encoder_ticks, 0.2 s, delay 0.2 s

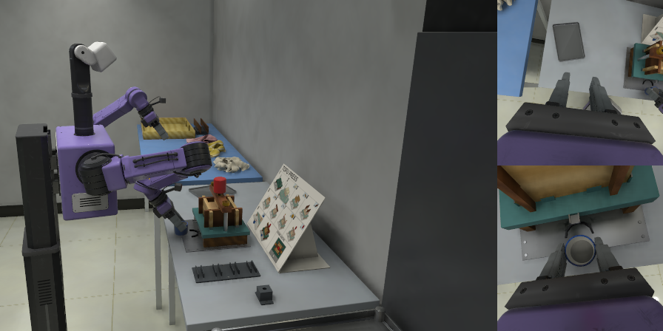R joints 103 15 59 132 19 103 101, 373 -39 828, 59 -9 -80, -15 -99 1, 53. L joints 143 105 72 133 56 110 -15, 410 379 1085, 56 -10 -82, -17 -98 0, 38. Torso joints 696. Base. Camera -38 -1599 1526, 39 88 -27, 92 -39 3
3217,2214,2722,3549,2263,3221,3199,53,3672,3240,2871,3558,2686,3301,1875,38,696,0,0,2048

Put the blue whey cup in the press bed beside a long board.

3214,2212,2721,3545,2262,3220,3199,49,3672,3239,2871,3558,2686,3301,1875,38,696,0,0,2048
